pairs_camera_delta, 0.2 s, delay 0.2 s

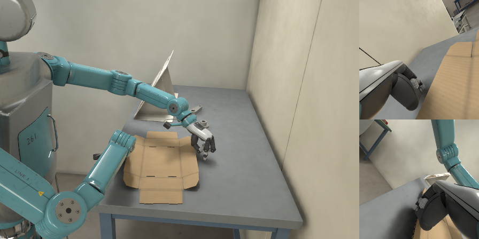R -201 142 1101, 0 72 69, -12 -69 72, 0, tips 21 44 80, 17 47 124, 6 44 74. L 98 144 1131, 14 96 24, -82 -2 57, 0, tips 21 -44 80, 18 -48 124, 6 -44 74. Base. Camera 618, 5 -91 -42

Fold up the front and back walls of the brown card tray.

R: position x=-2 y=+2 z=+3 rotation rx=+0.0 ry=-0.5 rz=-0.2 thumb thumb_x=+0 thumb_y=+0 thumb_z=+0 index index_x=+0 index_y=+1 index_z=+0 middle middle_x=+0 middle_y=+0 middle_z=+0 | L: position x=-14 y=+3 z=-2 rotation rx=+0.0 ry=-0.5 rz=-0.2 thumb thumb_x=+0 thumb_y=+0 thumb_z=+0 index index_x=+0 index_y=+0 index_z=+0 middle middle_x=+0 middle_y=+0 middle_z=+0
